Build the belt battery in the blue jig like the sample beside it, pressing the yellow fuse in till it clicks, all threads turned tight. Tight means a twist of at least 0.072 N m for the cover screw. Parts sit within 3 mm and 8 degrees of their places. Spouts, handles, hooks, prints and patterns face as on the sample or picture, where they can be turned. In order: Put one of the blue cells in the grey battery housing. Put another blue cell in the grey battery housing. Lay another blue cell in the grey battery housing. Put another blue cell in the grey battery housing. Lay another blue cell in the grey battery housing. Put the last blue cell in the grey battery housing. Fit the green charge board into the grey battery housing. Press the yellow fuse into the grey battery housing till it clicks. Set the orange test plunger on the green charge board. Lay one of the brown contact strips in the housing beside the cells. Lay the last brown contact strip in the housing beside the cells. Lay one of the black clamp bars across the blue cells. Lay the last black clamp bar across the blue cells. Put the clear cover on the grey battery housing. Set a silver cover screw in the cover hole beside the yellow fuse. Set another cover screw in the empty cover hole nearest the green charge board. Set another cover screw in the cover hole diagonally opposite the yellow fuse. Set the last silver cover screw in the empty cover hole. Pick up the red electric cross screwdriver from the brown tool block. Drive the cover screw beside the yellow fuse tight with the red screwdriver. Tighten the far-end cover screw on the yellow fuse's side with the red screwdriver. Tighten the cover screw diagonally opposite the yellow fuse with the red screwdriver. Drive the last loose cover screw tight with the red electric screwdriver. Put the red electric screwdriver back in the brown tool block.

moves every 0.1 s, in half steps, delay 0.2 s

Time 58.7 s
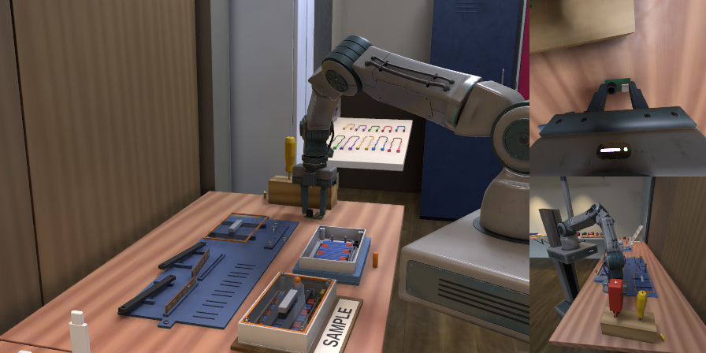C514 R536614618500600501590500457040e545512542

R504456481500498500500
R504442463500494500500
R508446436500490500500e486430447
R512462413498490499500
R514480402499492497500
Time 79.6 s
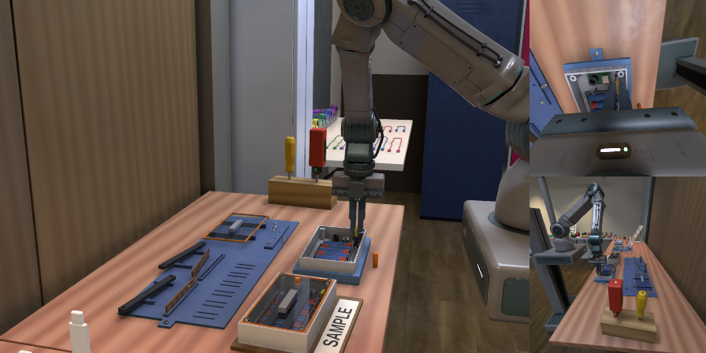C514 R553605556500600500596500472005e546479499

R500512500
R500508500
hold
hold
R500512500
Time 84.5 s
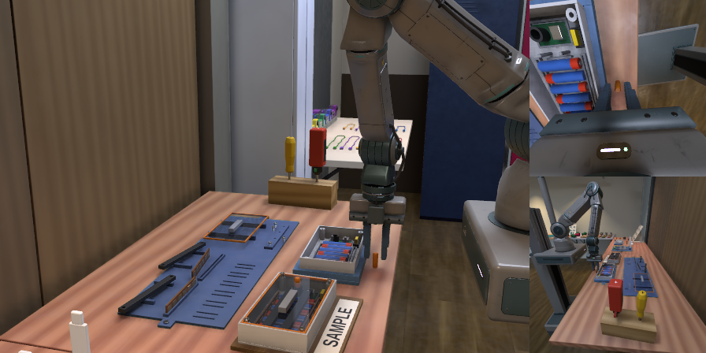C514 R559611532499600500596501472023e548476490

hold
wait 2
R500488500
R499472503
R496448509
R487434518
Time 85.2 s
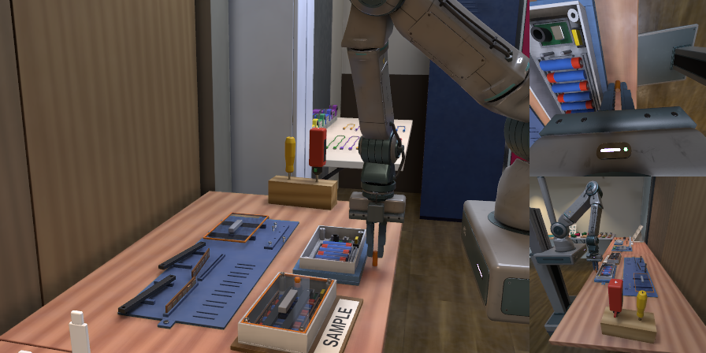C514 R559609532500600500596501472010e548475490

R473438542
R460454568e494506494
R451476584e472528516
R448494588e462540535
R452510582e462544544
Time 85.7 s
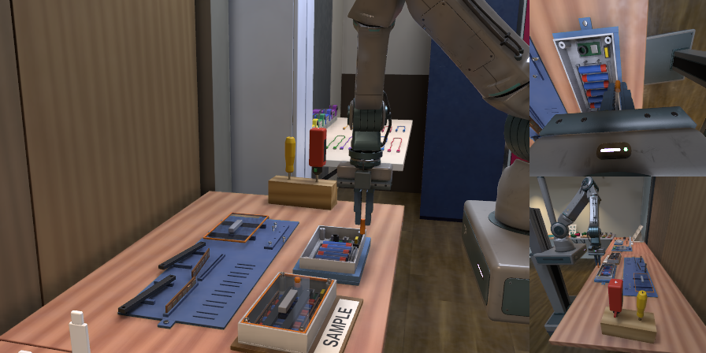C514 R552595543500600500596500472010e554468486

R459518571e467544544
R472522545
R487522521
R497514506
hold
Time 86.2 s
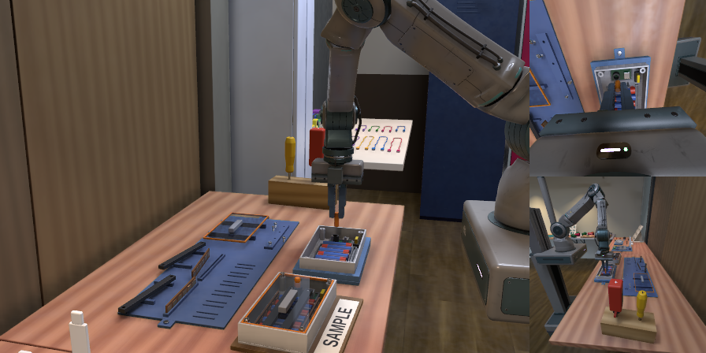C514 R542598561500600500596500472010e545479495

hold
hold
R500508500
R500516500501502502500
R500520500
R500522500
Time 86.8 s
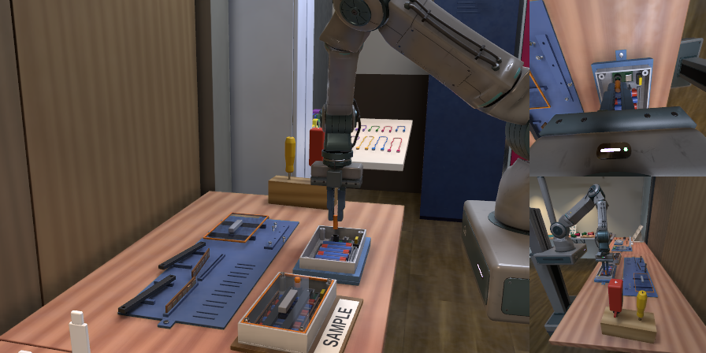C514 R542601562500600501596500472010e544481498

R500520500
R500516500
R500514500
R500514500
hold
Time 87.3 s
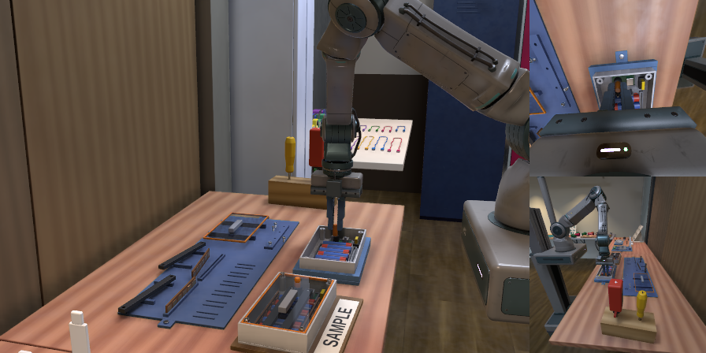C514 R542605562499600501596501472010e543484499

R500502500
hold
hold
R500500500500500500510
R500500500500500500506
hold
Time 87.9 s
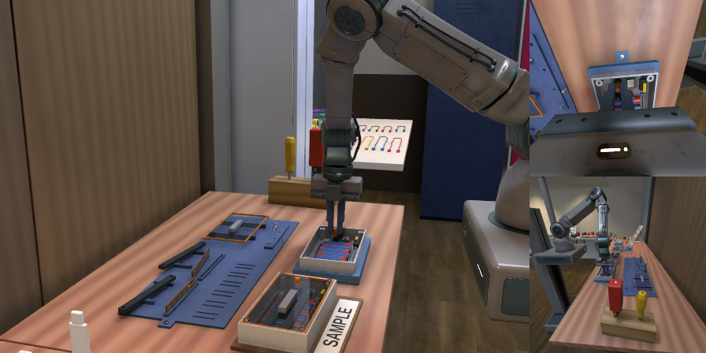C514 R542607562499600501596501472010e542485500

hold
hold
hold
R500486500
R495472496
R476468477
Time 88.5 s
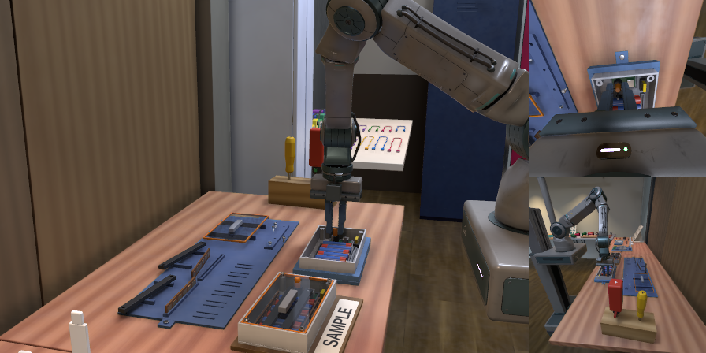C514 R542606562499600501596501472016e543484500

R450472455e498492439
R429480439
R421490432
R420498430
R419502428
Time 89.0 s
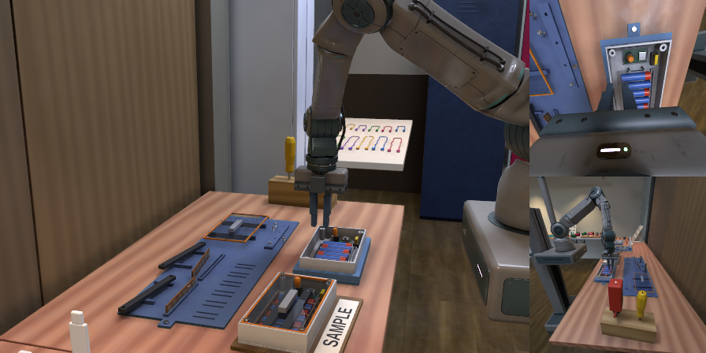C514 R528600549499600501596501472016e543482485

R416502428500498500500e490524437
R417502429
R417504429
R417502429
R419502428
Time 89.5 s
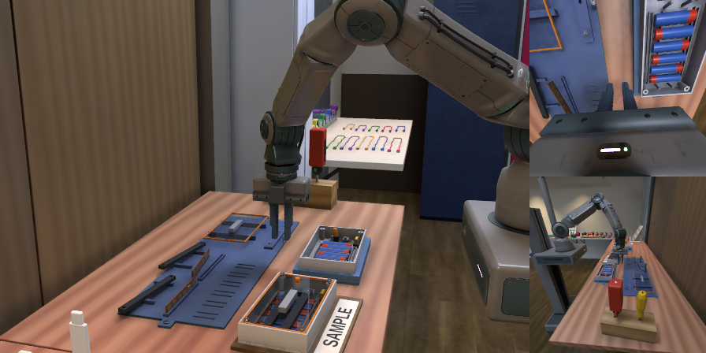C514 R505600529499600501596501472016e540488468

R419502428
R417502429e489540460
R417502429
R417504429
R418506431
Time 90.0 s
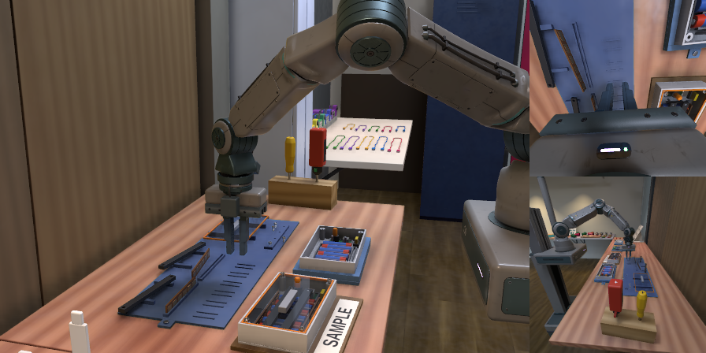C514 R482601510500600501596500472016e538497457

R423508435
R433510441
R453512460
R472514479
R488508491
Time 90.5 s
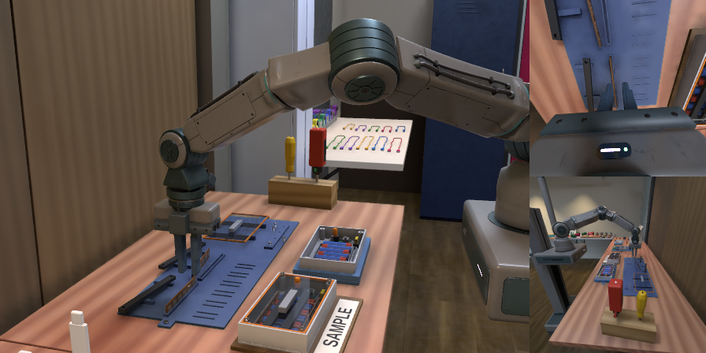C514 R463603493500600501596500473016e535509455

hold
hold
hold
R501512502
R502524503
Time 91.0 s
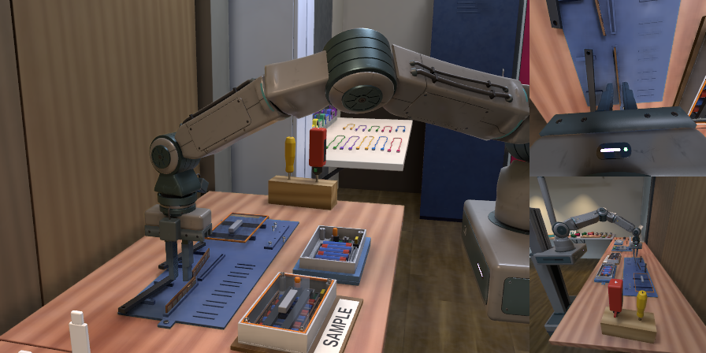C514 R462604492500600501596501473016e534510455

R502530503e495522498
R501528502
hold
R500504500
R500500500500500500484
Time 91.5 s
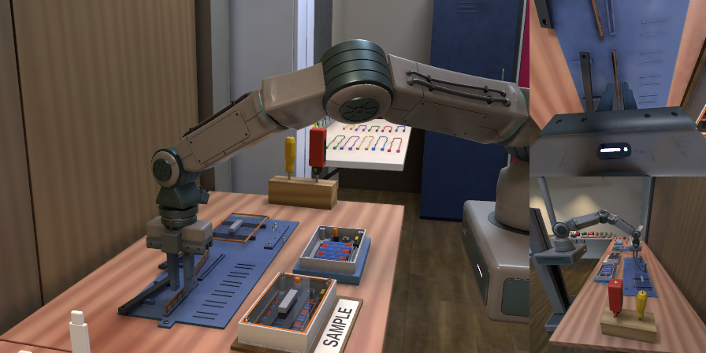C514 R462611492500600501596501473016e533514455

hold
hold
hold
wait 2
R500488500
R504474503
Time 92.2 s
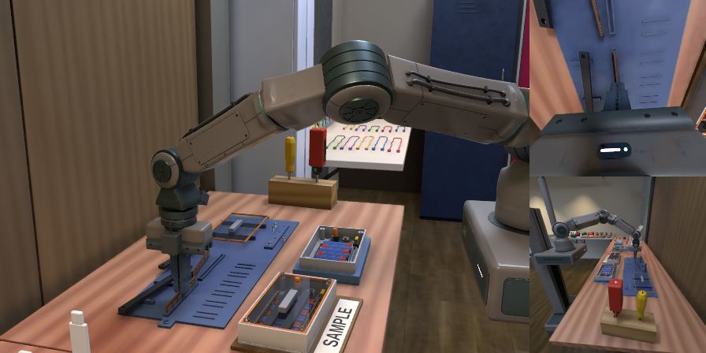C514 R462611492500600501596501473002e533514455

R517454509
R535442517
R559446529
R580462538e530438488
R591478544
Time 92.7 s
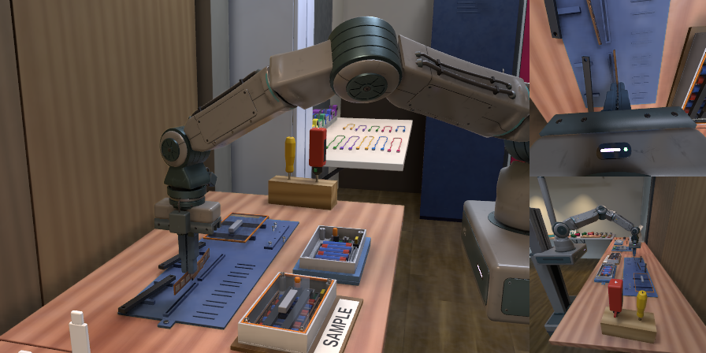C514 R467600495499600501596501473002e536506454

R592490547
R592496547
R592500547
R594500546e519462517
R594500546
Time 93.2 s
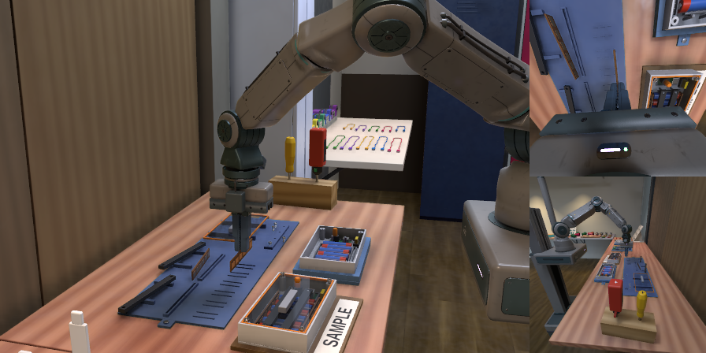C514 R492596507499600501596501472002e544490454

R591498545
R592498547
R592500547
R591500545e511474537
R591502545
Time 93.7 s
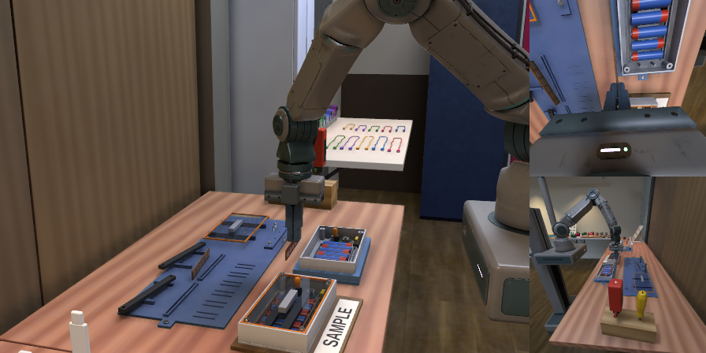C514 R520596521499600501596501472002e550477464

R591504545
R585508542
R572514535
R548518524
R526516513
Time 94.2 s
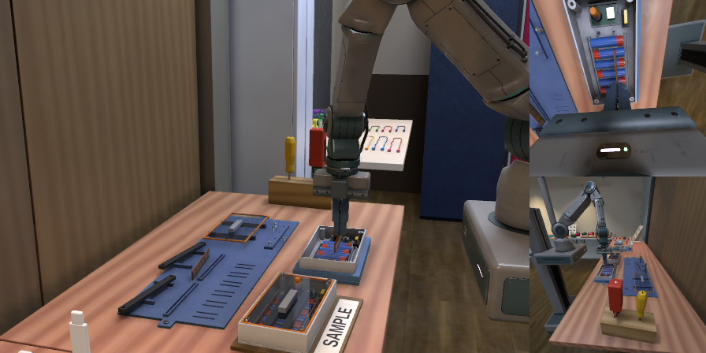C514 R542598532499600501596501472002e552471475

R509510504
R503504501
hold
R500500500499500498500
hold
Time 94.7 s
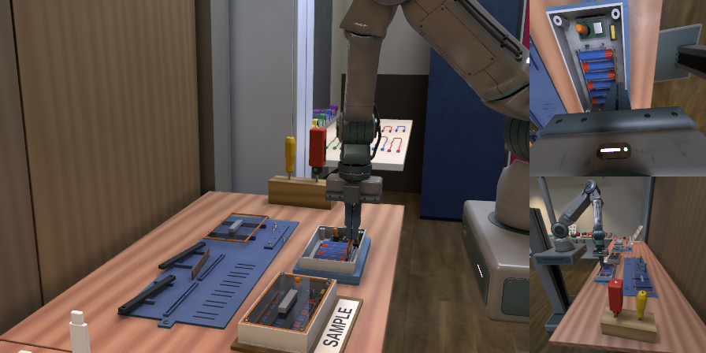C514 R547601534499600501596501472002e551471481

hold
R501504502
R499510503
R499518503
R500524500
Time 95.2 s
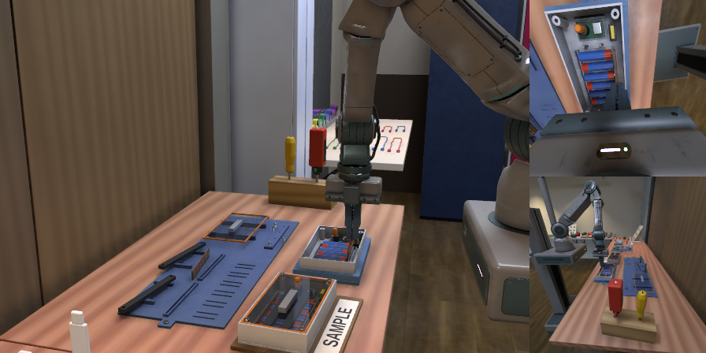C514 R547602534500600500596500472002e551472481

R500526500
R500524500501500502500e486518508
R500518500e489514504
R500512500e492508507
R500506500
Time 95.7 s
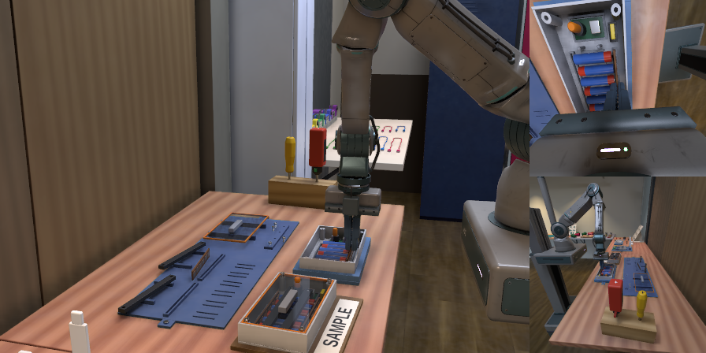C514 R547608535499600501596501472002e547477484

hold
hold
hold
R500500500500500500510
R500500500500500500506
hold
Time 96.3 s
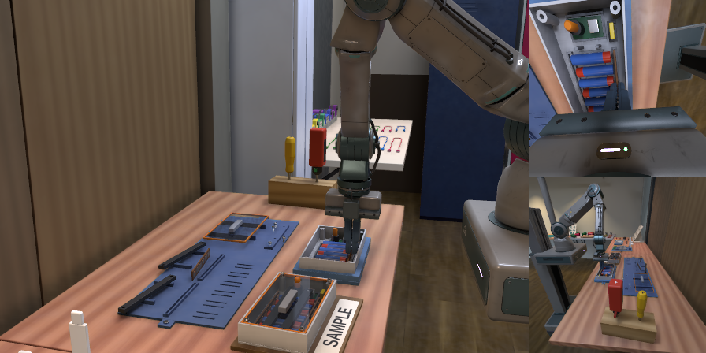C514 R547609535499600501596501472002e546477485

hold
hold
hold
hold
hold
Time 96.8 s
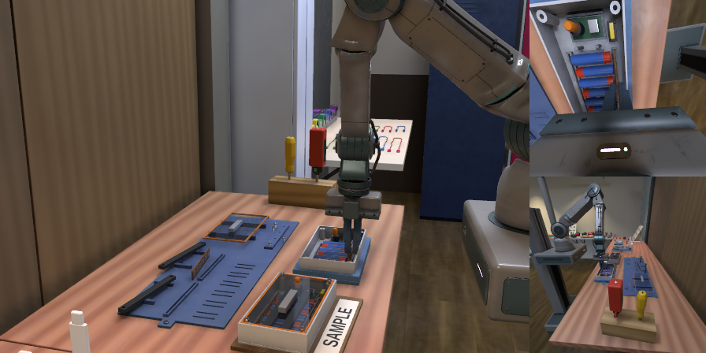C514 R547609535499600501596501472006e546477485

hold
hold
hold
hold
hold
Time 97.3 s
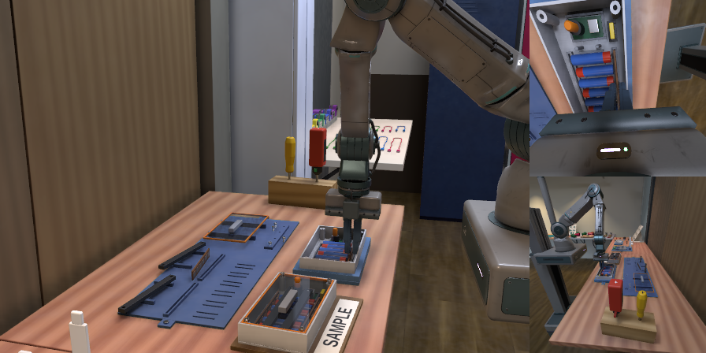C514 R547609535499600501596501472006e546477485

hold
R500486500
R494474501
R467468498500498500500
R436470496500496500500
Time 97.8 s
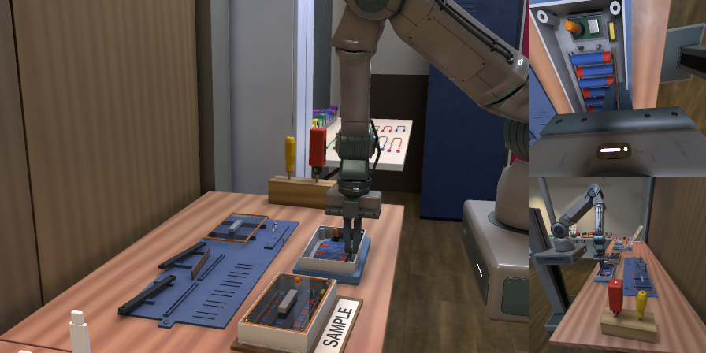C514 R547607535499600501596501472006e548475484

R412480494500496500500
R399490492500496500500e478534457
R393498493
R393500493500496500510
R393502493500496500500
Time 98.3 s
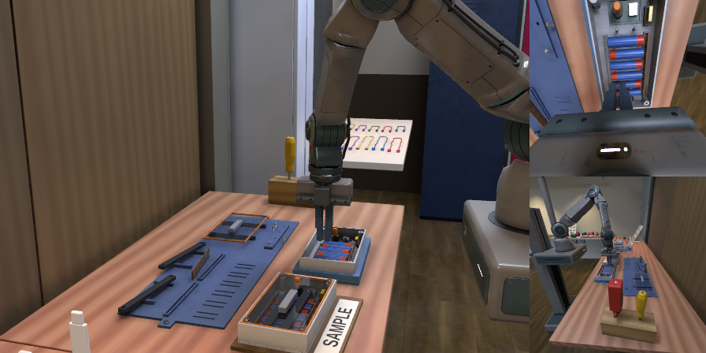C514 R526601533500600501597501476006e544481473

R393502493500496500500
R392502491500496500500e471550493
R393502493499496503500e471552498
R393502493499496503500
R394504495500496500500
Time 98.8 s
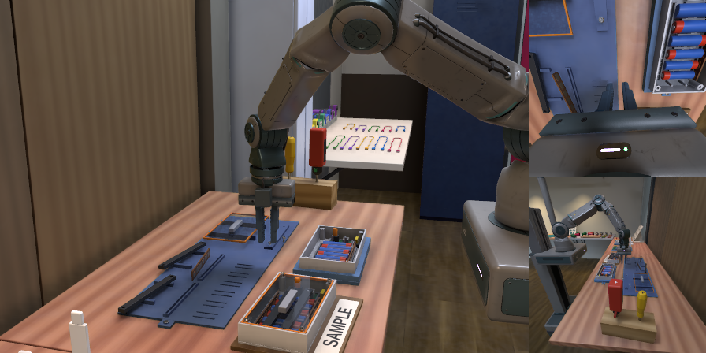C514 R496601531501600501598500479016e537494471

R401506495500496500500
R413510496499496503500
R438512496
R465512499501498502500
R486506499
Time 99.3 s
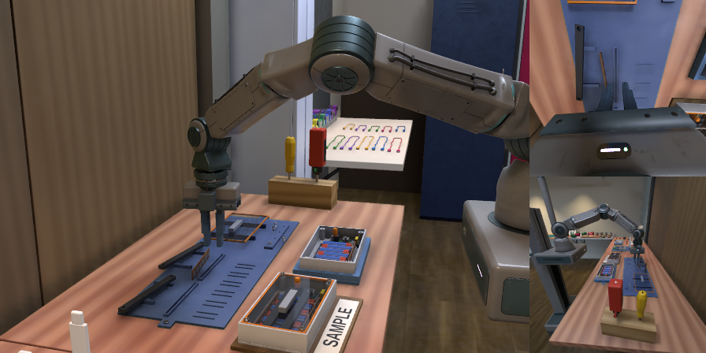C514 R470603529500600501599500483016e530508476

hold
hold
hold
hold
R499512503
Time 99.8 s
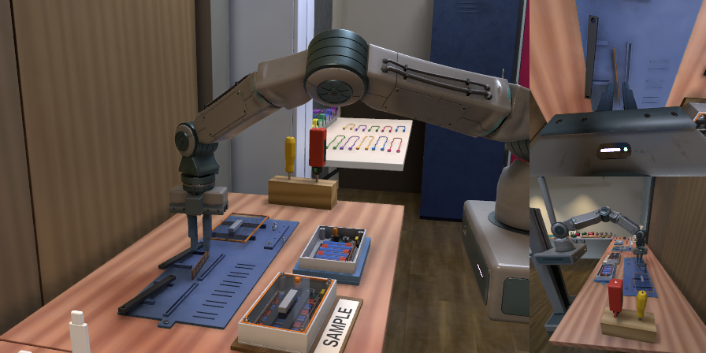C514 R468605529500600501599500484016e529510477

R500524504
R499530503
R500526500
R500516500
hold
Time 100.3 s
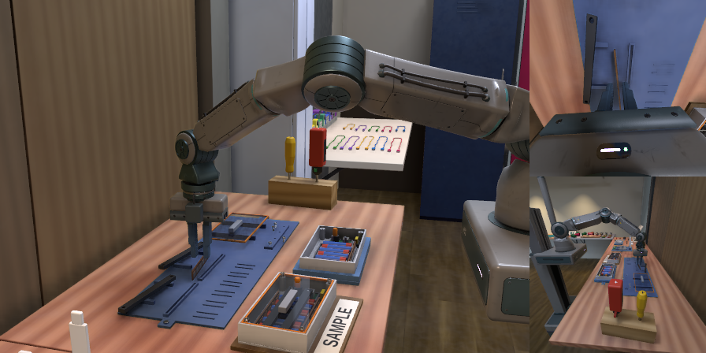C514 R467610530500600501599500484016e528513478

hold
R502500499500500500484
hold
hold
R500498500
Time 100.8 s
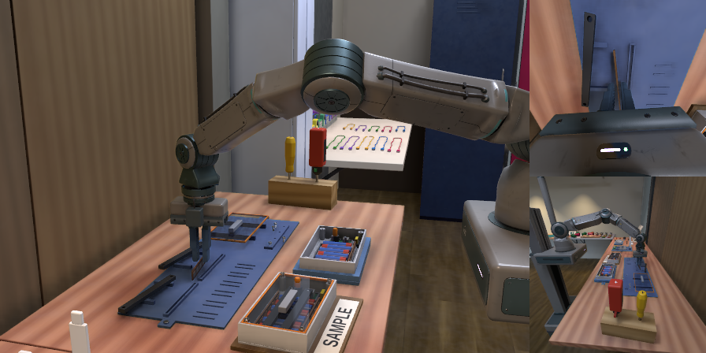C514 R467611530500600501599500484002e528514478

hold
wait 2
R500488500e500498496
R503476501e503488494
R523464504500502500500e510466490
R548458508500504500500e517450481
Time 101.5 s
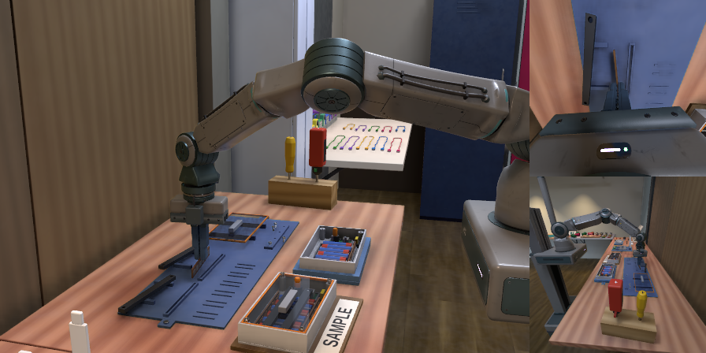C514 R467609530500600501599500484002e528513478

R573464512500504500500
R593478515499504498500
R601486517499504498500
R603490516500504500500e526448493
R602492514502504499500
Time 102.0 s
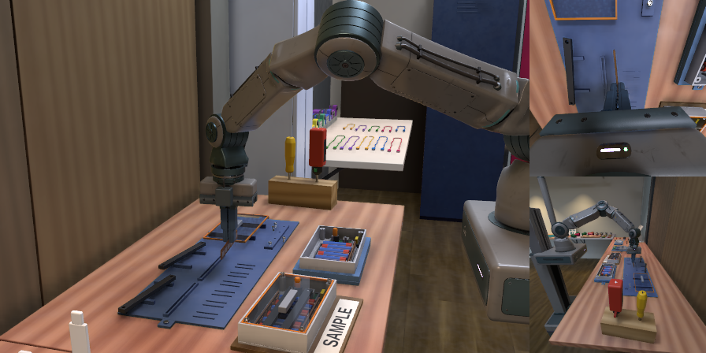C514 R488600533500600501598501480002e535496474

R601494517501504497500
R602494519499504498500
R601496517500506500500
R593498515e521468513
R580502513501504497500
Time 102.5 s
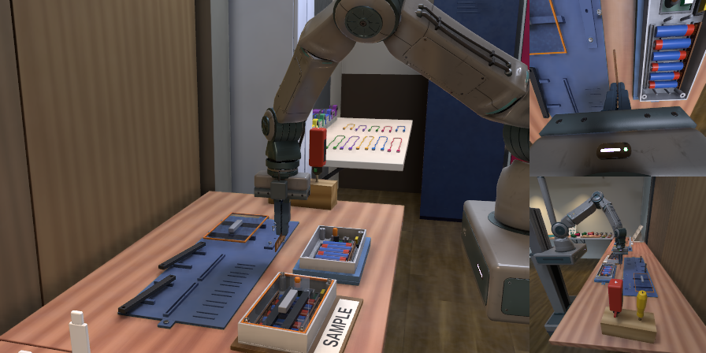C514 R516599538499600501597501475002e543483476

R555508508501504497500
R531510506500504500500
R513508502500502500500
R503502501
R500500500
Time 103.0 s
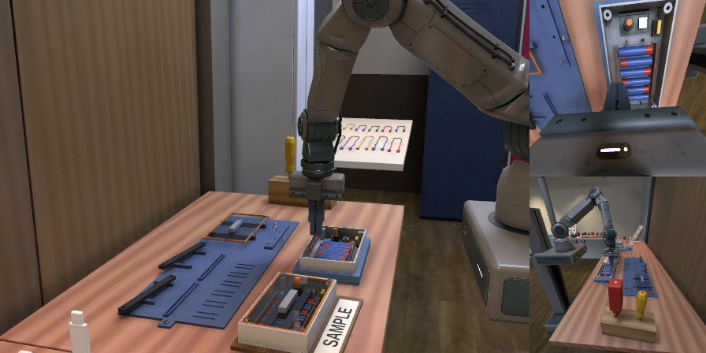C514 R529600540500600501596501472002e545479478

hold
hold
R498504501
R499510503
R499518503
R501524502
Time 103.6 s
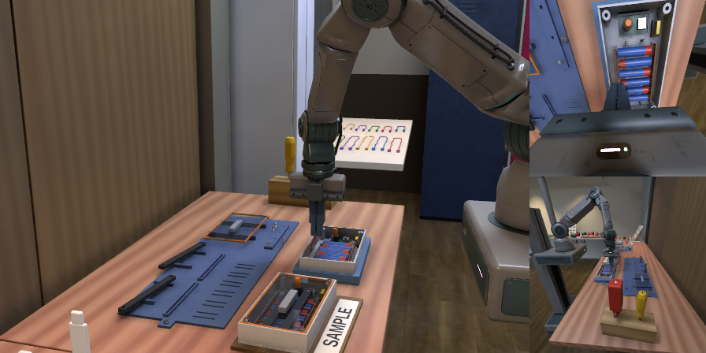C514 R529601540500600501596500472002e544480479

R500526500
R500524500
R500518500
R500510500
R500506500
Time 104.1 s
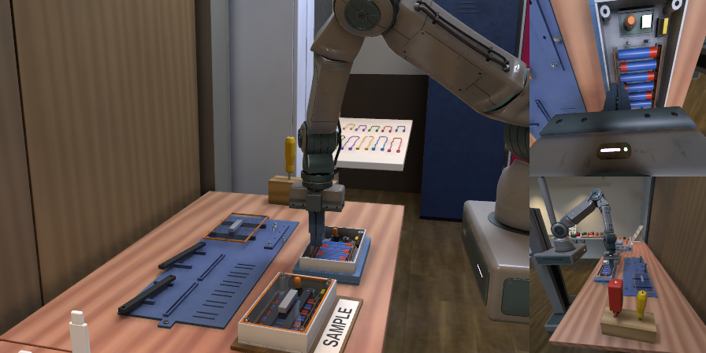C514 R529607540500600501596500473002e542483481

hold
hold
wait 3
R500498500500500500510
R500498500500500500506
R500500500
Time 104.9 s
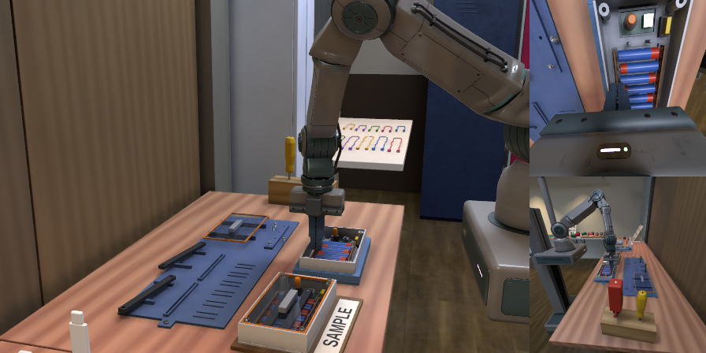C514 R529609540500600501596500472002e541484482

hold
hold
hold
hold
R500488500
R499476498
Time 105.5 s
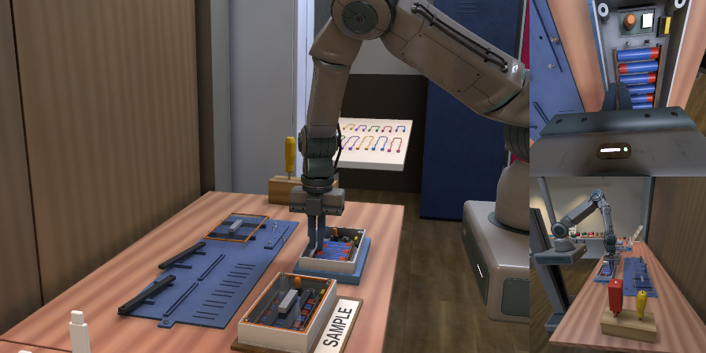C514 R529609540500600501596500472006e541484482

R485462490
R464456481500502500500
R439468465500504500500e502504451
R420486455500504500500e491522448
R411498451499504498500e485532453
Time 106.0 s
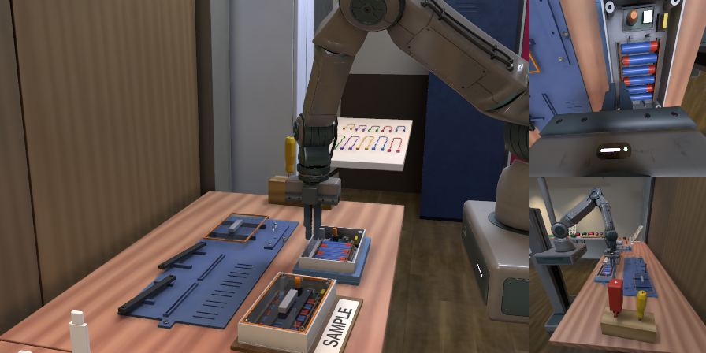C514 R523600537500600501596501471006e544481474

R411502451500504500510e485534460
R413502450500504500500e487536464
R413504450500506500512e485538469
R411504451500506500500e484540475
R411504451498506501500e484542479
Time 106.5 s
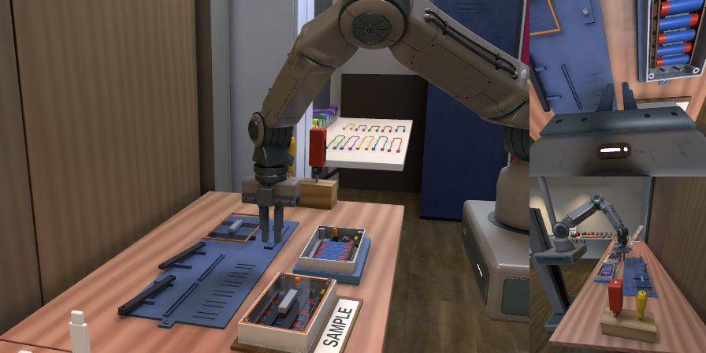C514 R502599525501600501595500468016e541489465

R413504450498506501500
R413504450
R411504451500504500500
R411504451500506500500
R411506451498504501500
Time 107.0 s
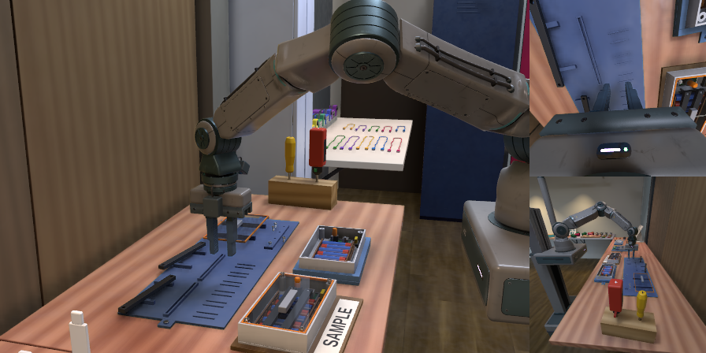C514 R478600511501600500593499464027e536501460

R411508451499504503500
R418510456499504503500
R430510461498504501500
R452512476
R473512488
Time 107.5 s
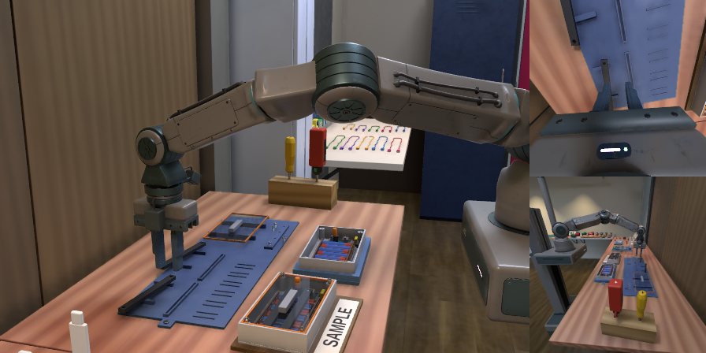C514 R452603496502600500591498459027e529520466

R488508495
hold
R499500503500502500500
R500498500
hold
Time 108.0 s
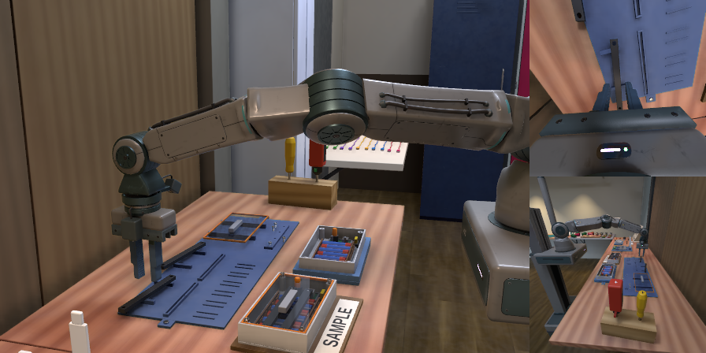C514 R447605493502600500591498458027e527525469

hold
hold
R504506507501500502500
R509516511502500503500
R508530510
R503540505
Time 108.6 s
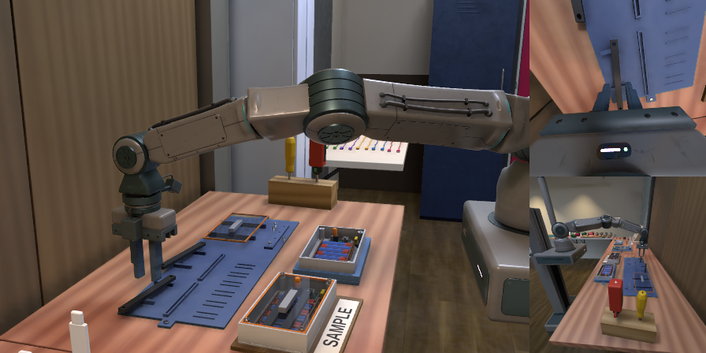C514 R447605494501600500591499458027e528524468

R501538502
R500526500e500522496
R500514500e501514497
R500504500
hold
